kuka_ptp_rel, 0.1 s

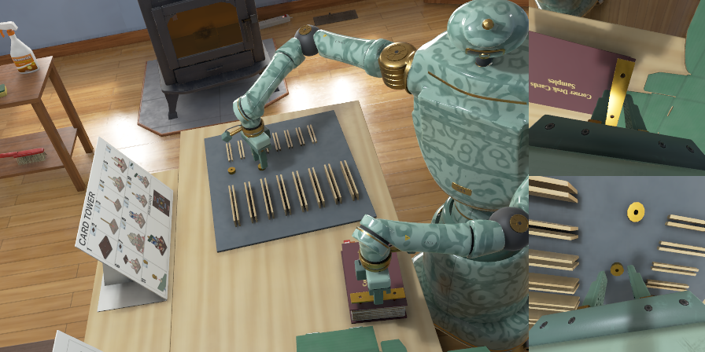R joints 87 93 -90 98 115 -90 -131, 385 -561 45, 0 -1 -100, -29 -96 1, 38. L joints 86 4 -64 59 108 -127 48, 605 38 92, 0 0 -100, 72 69 0, 25. Torso joints 249. Base. Camera 1254 543 1257, -46 -58 -67, -68 72 -16

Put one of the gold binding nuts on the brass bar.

R: PTP_REL {A1 -0.65, A2 -0.37, A3 -0.55, A4 -0.38, A5 -0.73, A6 1.52, A7 -0.55}
L: PTP_REL {A1 -0.46, A2 -0.06, A3 0.00, A4 -0.17, A5 -0.77, A6 0.60, A7 -0.54}
L: GRIP(0.2)
